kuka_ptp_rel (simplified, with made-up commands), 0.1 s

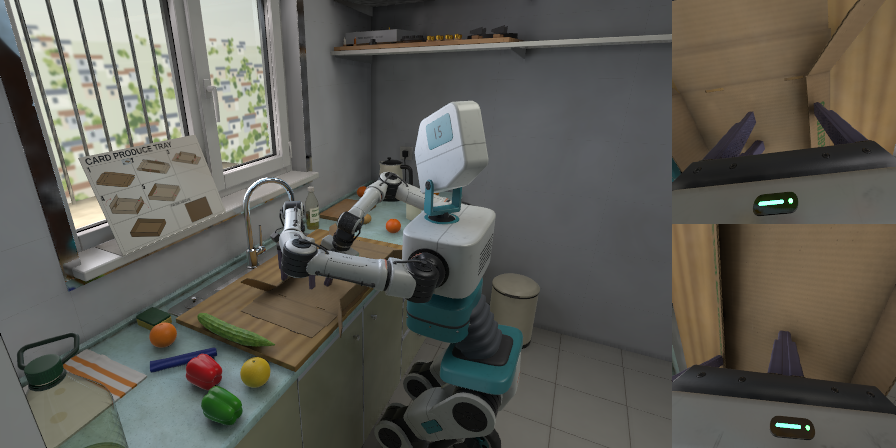R joints 108 2 -99 97 -94 81 7, 440 66 38, 35 0 -94, -94 1 -35, 0. L joints 104 30 -94 85 101 -93 144, 512 147 66, 1 0 -100, 100 -1 1, 110. Torso joints 212. Base. Camera -258 1123 761, 49 -79 -37, -86 -52 -3

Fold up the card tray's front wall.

L: PTP_REL {A1 0.27, A2 -1.89, A3 0.32, A4 -4.36, A5 -0.02, A6 -1.02, A7 -2.35}
L: GRIP(110.1)
